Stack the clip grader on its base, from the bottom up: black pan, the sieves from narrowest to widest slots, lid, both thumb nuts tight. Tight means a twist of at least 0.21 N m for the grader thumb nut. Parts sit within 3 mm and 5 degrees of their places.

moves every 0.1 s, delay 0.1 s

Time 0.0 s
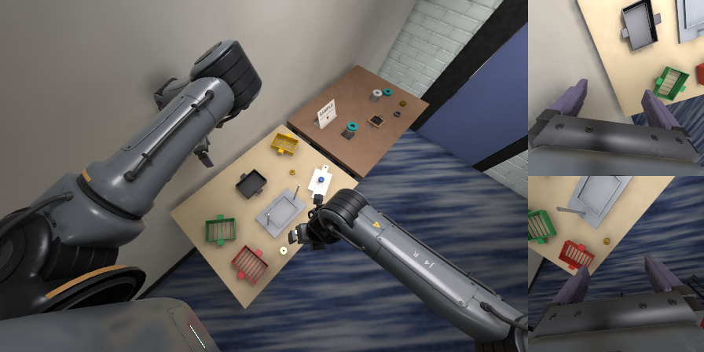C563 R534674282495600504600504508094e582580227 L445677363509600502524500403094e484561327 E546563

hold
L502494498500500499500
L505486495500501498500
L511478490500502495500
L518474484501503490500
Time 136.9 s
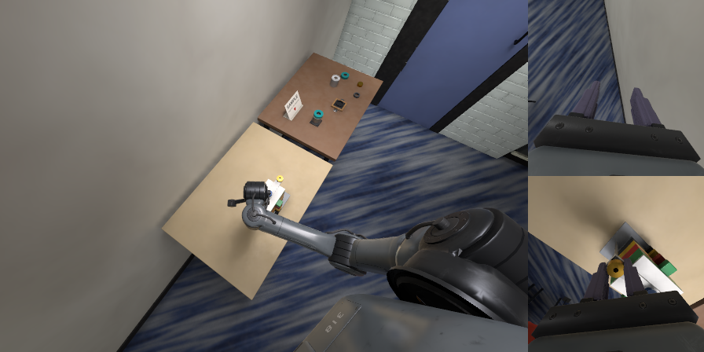C565 R492714310499600499479501598029e557654264 L328655139449576459438500578054e402570224 E459565

R500500500500542500500
R500500500500526500512e500500500
R500500500500513500500
hold
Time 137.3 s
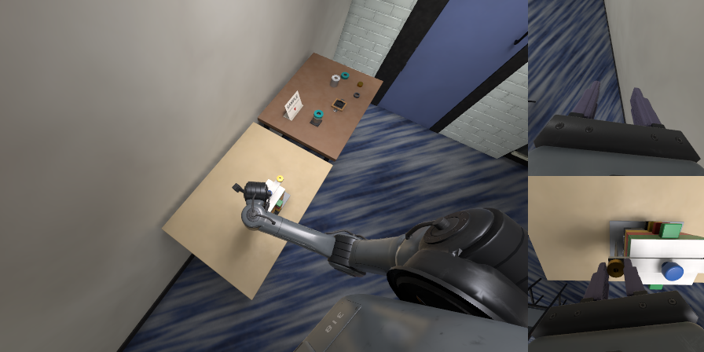C565 R492714310499600499542501591029e557654263 L328655139449576460438500578054e402570224 E459565

hold
hold
hold
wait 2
R500500500500475500500
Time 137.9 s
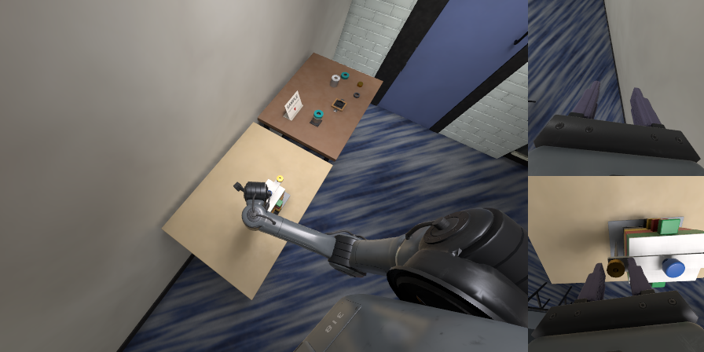C565 R492714310499600500545501589041e557654263 L328655139449576459438500578054e402570224 E459565

R500500500500451500500
R501500500500443500500
R500500500500442500500
R500500500500443500500
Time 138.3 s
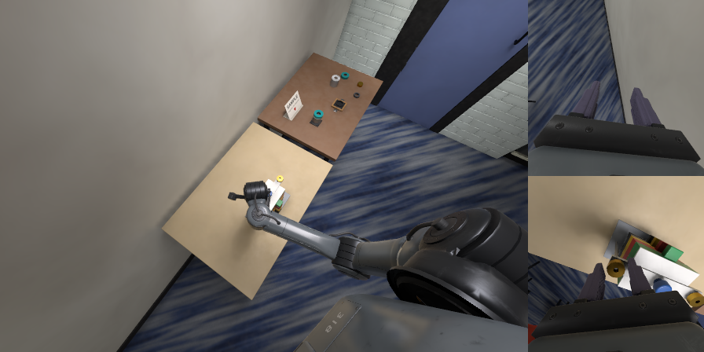C565 R492714310500600499487501599041e560654261 L328655139449576460438500578054e402570224 E459565

R501500500499443500500
R500500500499443501500
R500500500500443501500
R500500499500443500500
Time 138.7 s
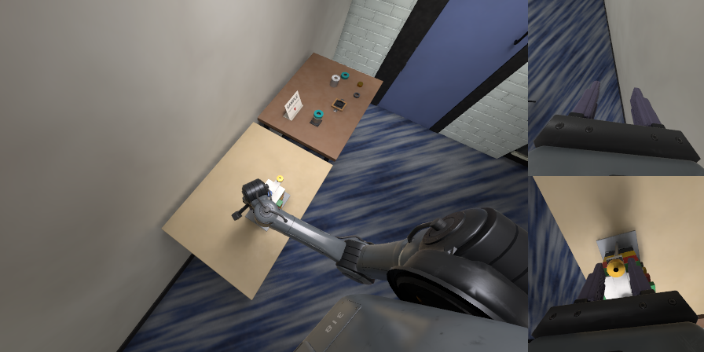C565 R492713310501600498421502562041e563655259 L328655139449576460438500578054e402570224 E459565

R500500500500443500500
R500500500500443501500
R500500500500443501500
R500500500500443500500
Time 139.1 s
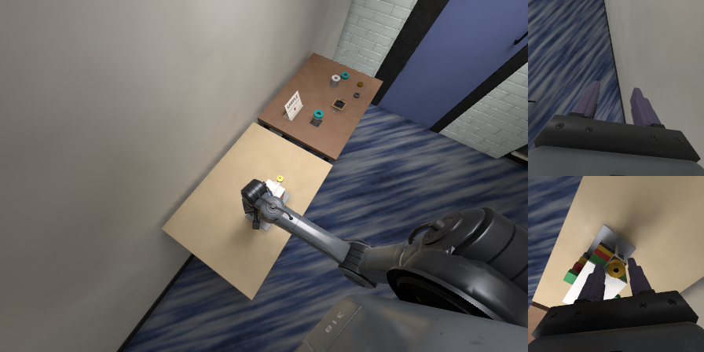C565 R492714310501600499405501468041e564655257 L328655139449576460438500578054e402570224 E459565

R500500501500442500500
R500500500499442500500
R500500500500443500500
R499500501500443500500
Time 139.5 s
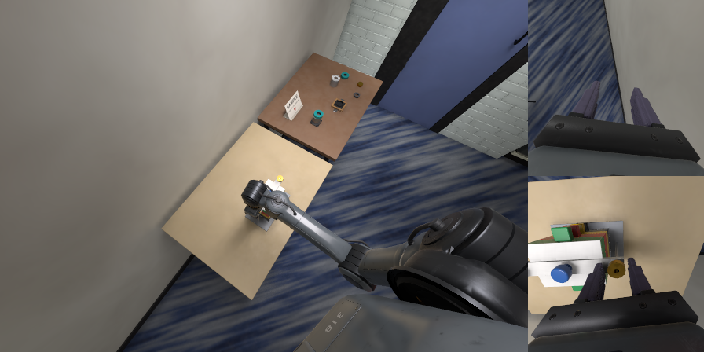C565 R492714310501600500466501406041e564655256 L328655139449576460438500578054e402570224 E459565

R500500501500443500500
R499500500500443500500
R500500499500443500500
R500500500499443500500
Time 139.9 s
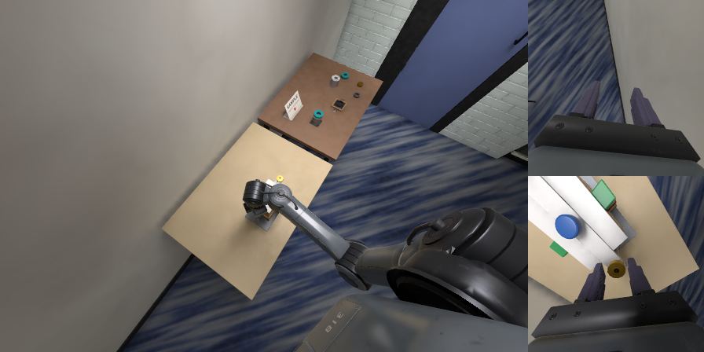C565 R492714310500600501541501409041e561655257 L328655139449576460438500578054e402570224 E459565

R500500500499443500500
R499500500500443500500
R500500499500443500500
R500500500500443500500e491499503
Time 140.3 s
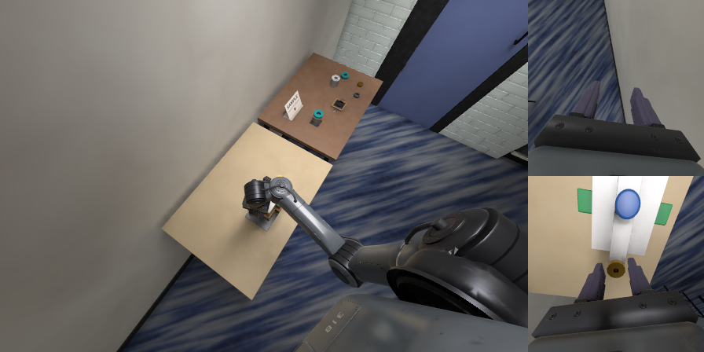C565 R492714310499600501599501485041e557654259 L328655139449576459438500578054e402570224 E459565

R500500500500442500500e495499499
R501500500500443500500e497499498
R500500500500443500500e497499498
R499500500500442500500e495499500
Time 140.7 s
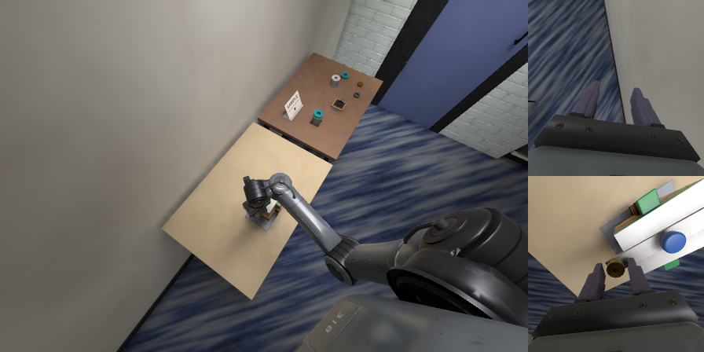C565 R492713310499600500574501567041e555654259 L328655139449576459438500578054e402570224 E459565

R500500500500445500500e494498501
R500500500500459500500
R500500500499474500460e498499500
R500500500499487500500
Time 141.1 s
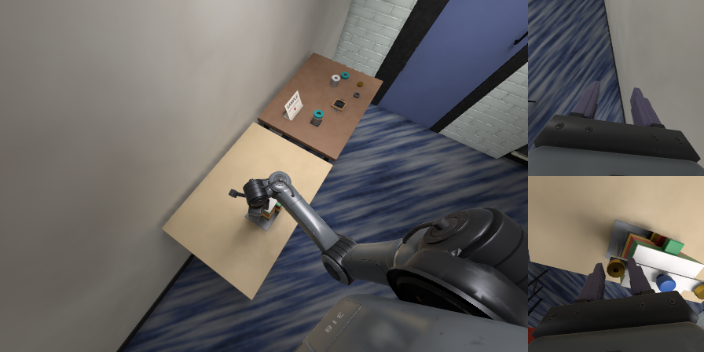C565 R492714310499600499506501600041e552654260 L328655139449576460438500578054e402570224 E459565

R500500499500496500500
R500500500
hold
hold
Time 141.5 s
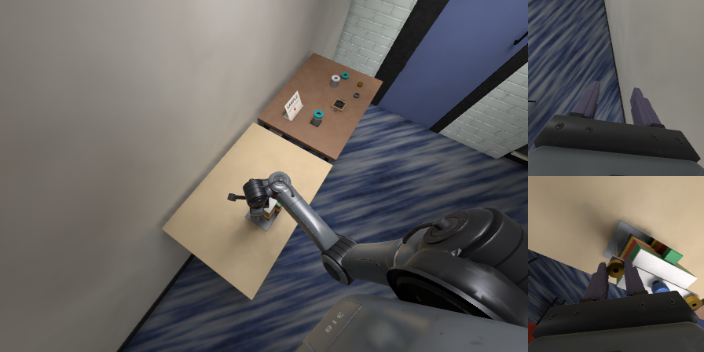C565 R492714310499600499494501600029e553654260 L328655139449576460438500578054e402570224 E459565

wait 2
R500500500500525500500
R500500500500549500500
R500500500500557500500
R500500500500558500500
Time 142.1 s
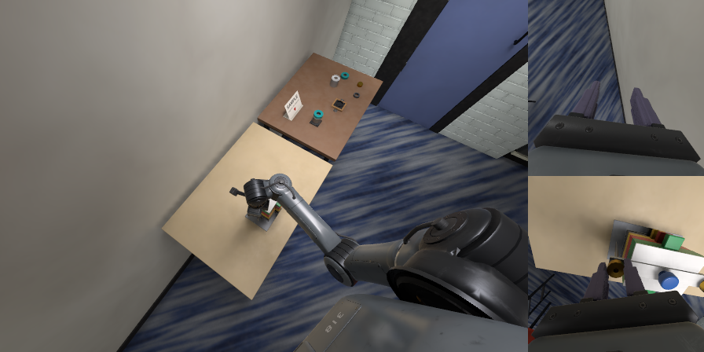C565 R492714310499600499530501595029e555654259 L328655139449576459438500578054e402570224 E459565

R500500500500558500500
R500500500500559500500
R500500500500558500500
R500500500500558500500
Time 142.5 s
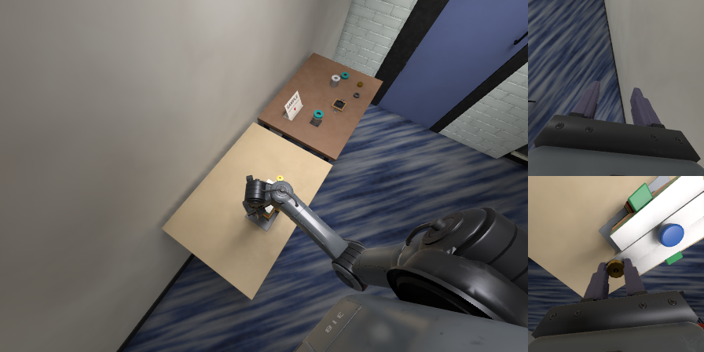C565 R492714310499600500593501537029e560655256 L328655139449576459438500578054e402570224 E459565

R500500500500558500500
R500500500500557500500
R500500500500557500500
R500500500500558500500
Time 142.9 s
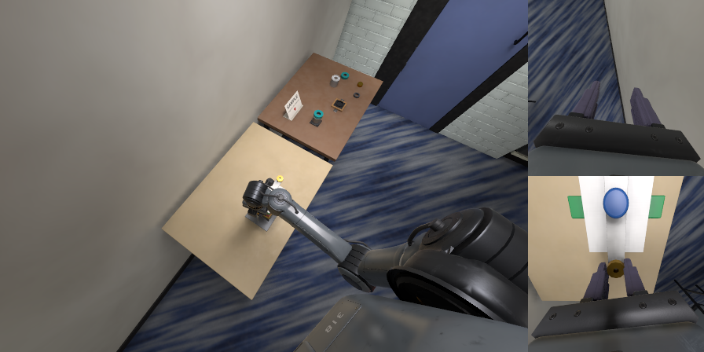C565 R492714310499600501587501451029e564655255 L328655139449576459438500578054e402570224 E459565

R500500500499558500500
R500500500499557500500
R500500500500557499500
R500500500500557499500
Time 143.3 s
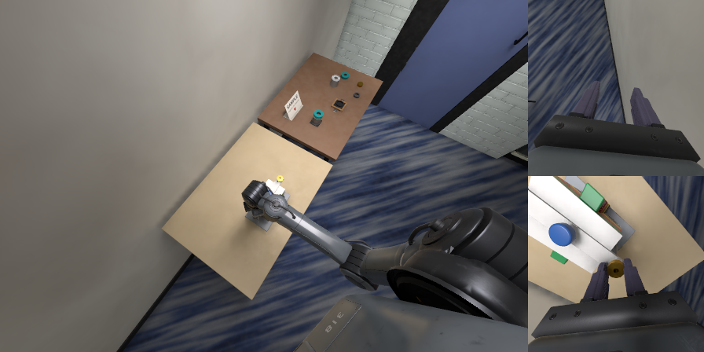C565 R492714310500600501517501401029e565655256 L328655139449576459438500578054e402570224 E459565

R500500500500557500500
R500500500500558500500
R500500500500557500500
R500500500500557500500e492500508
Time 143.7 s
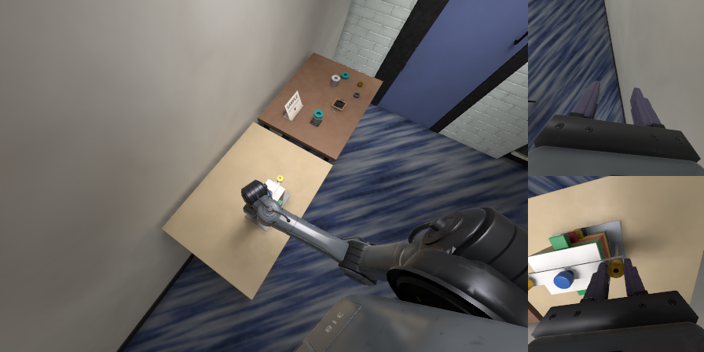C565 R492714310501600500434501425029e564655259 L328655139449576459438500578054e402570224 E459565

R500500500500557500500
R500500500500557500500
R500500500500558500500
R500500500500558500500
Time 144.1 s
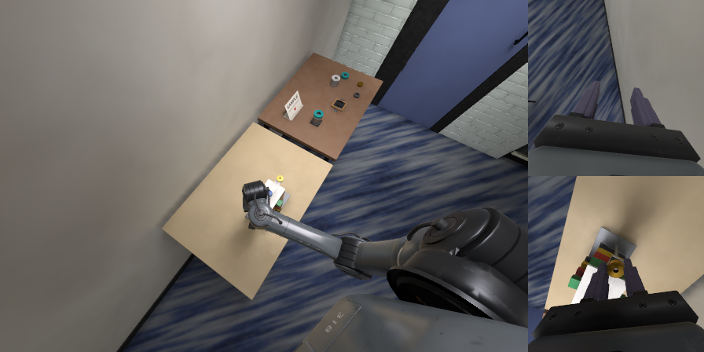C565 R492714310501600499400501503029e560654262 L328655139449576459438500578054e402570224 E459565

R500500500500557500500
R500500500500557500500e496500501
R500500500500557500500e500500498
R500500500500557500500e500500498
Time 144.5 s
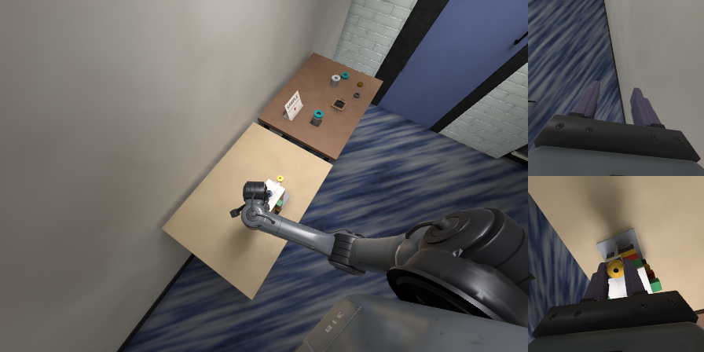C565 R492714310500600499440501580029e557654264 L328655139449576460438500578054e402570224 E459565

R500500500500558500500e501500498
R500500500500555500500e501500498
R500500500500541500500
R500500500500526500511e500500499
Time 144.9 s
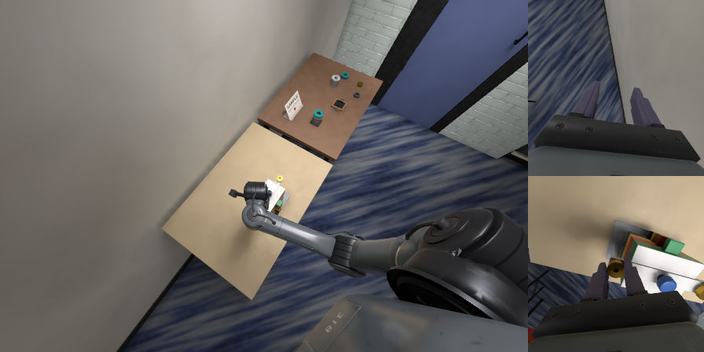C565 R492714310499600499512501599029e557654263 L328655139449576460438500578054e402570224 E459565

R500500500500513500500
hold
hold
hold
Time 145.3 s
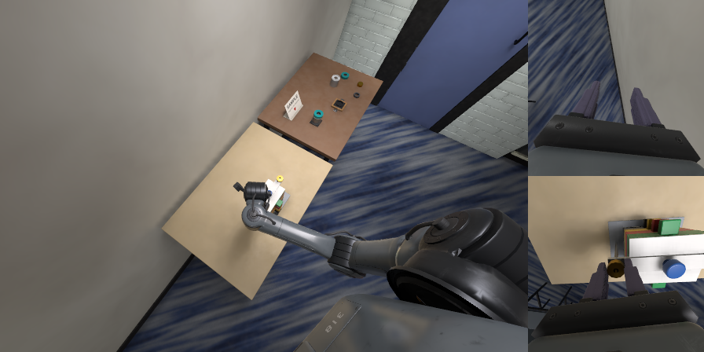C565 R492714310499600499545501589030e556654263 L328655139449576460438500578054e402570224 E459565

hold
hold
hold
R500500500500476500500
R500500500500452500500
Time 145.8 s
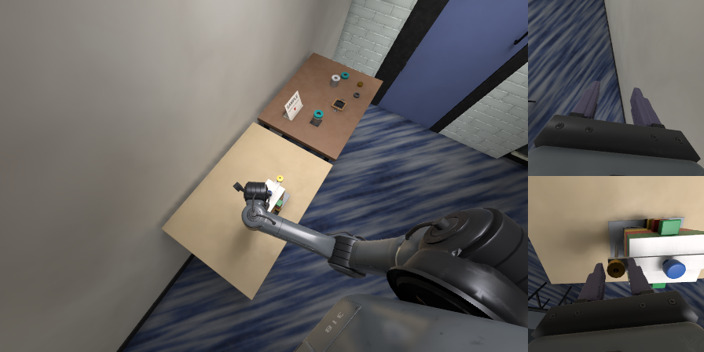C565 R491714310499600499540501592040e556654263 L328655139449576459438500578054e402570224 E459565

R501500499500444500500
R501500499500443500500
R500500500500443500500
R500500500500443500500
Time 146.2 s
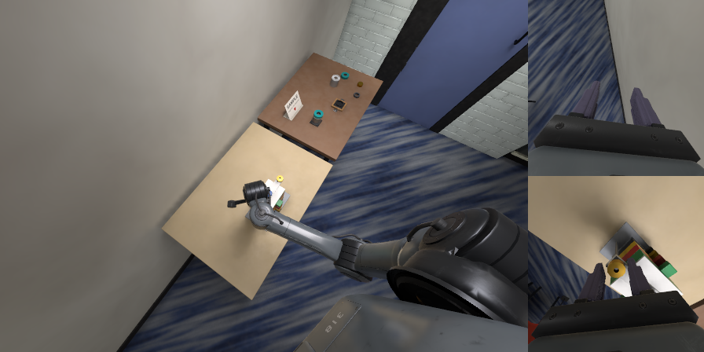C565 R492714310500600499456501590040e561654260 L328655139449576460438500578054e402570224 E459565

R500500501499444501500
R501500500499444500500
R500500500500443500500
R500500501500443501500
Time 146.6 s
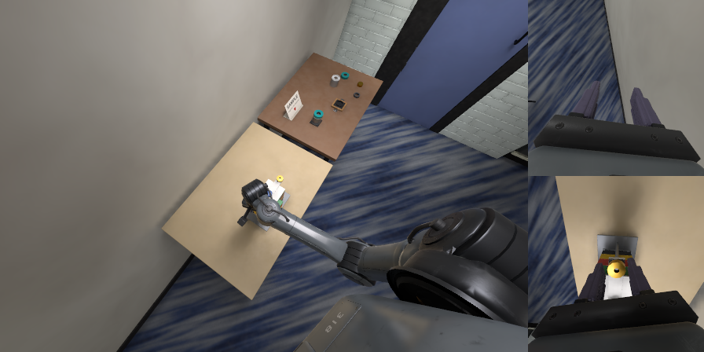C565 R492714310502600499403502524040e563655258 L328655139449576459438500578054e402570224 E459565

R500500500500444501500
R500500499500444500500
R500500500500443500500
R499500500499443500500
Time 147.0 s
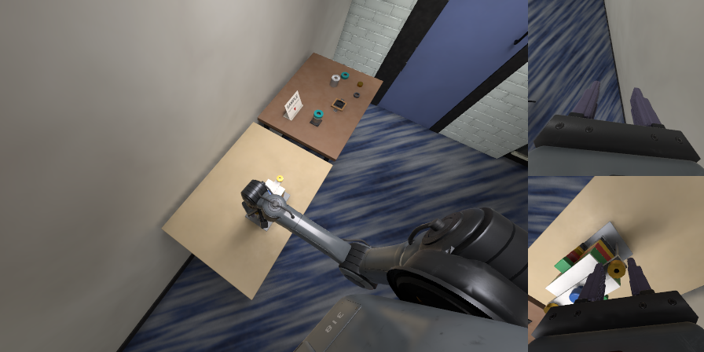C565 R492714310502600500419501441040e564655257 L328655139449576459438500578054e402570224 E459565

R499500500499444500500
R500500501500446500500
R501500501500459500500
R500500500500474500460
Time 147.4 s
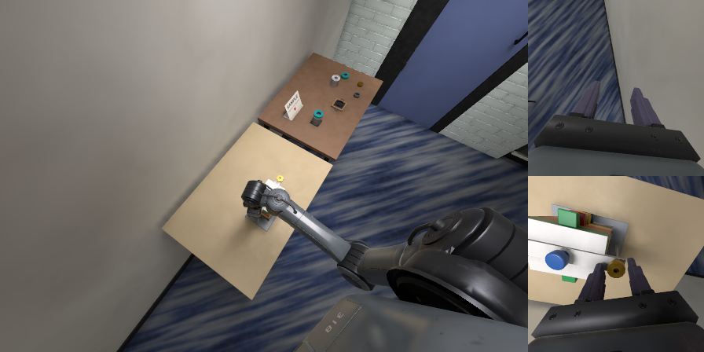C565 R492714310501600501482501402040e563655256 L328655139449576459438500578054e402570224 E459565

R499500500500488501500
hold
R500500499500500500500
hold
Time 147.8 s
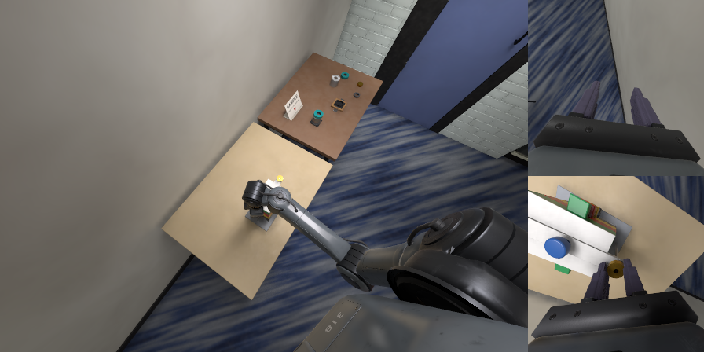C565 R492714310500600501506501400028e563655256 L328655139449576459438500578054e402570224 E459565

hold
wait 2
R500500500500524500500
R500500500500549500500
R500500500500557500500
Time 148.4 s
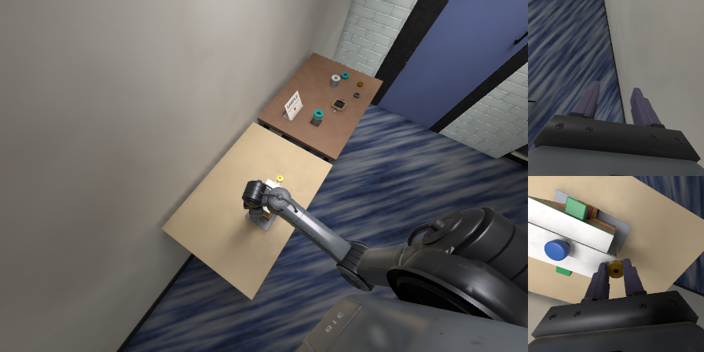C565 R492714310501600501491501400027e563655256 L328655139449576459438500578054e402570224 E459565

R500500500500555500500
R500500500500548500500
R500500500500540500500
R500500500500537500500
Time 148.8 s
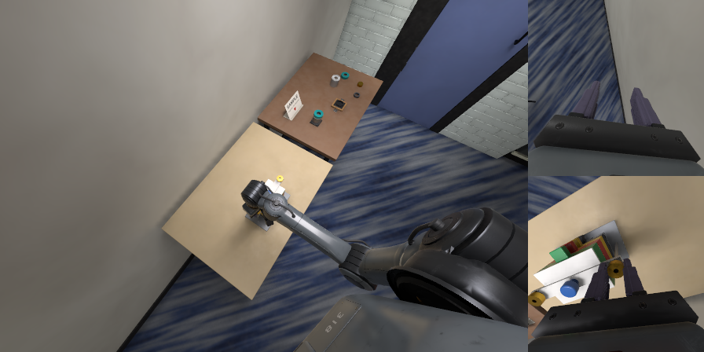C565 R492714310501600500421501438027e564655256 L328655139449576459438500578054e402570224 E459565

R500500500500535500500
R500500500500526500500
R500500500500497500500
hold
